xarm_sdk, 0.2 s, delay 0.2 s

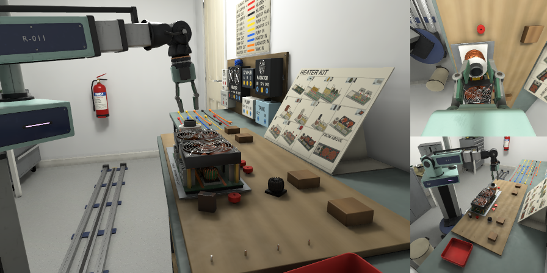R 247 561 157, 7 9 -99, 67 73 11, 37. Base. Camera 829 -141 276, -58 78 -24, 81 59 -3
arm.set_servo_cartesian([247.1, 560.7, 156.8, 173.5, -0.5, 137.7])
arm.set_gripper_position(330)
base.move(0.0, 0.0, 0.0)

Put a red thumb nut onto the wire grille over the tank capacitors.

arm.set_servo_cartesian([224.8, 609.4, 76.2, 179.2, -0.1, 142.5])
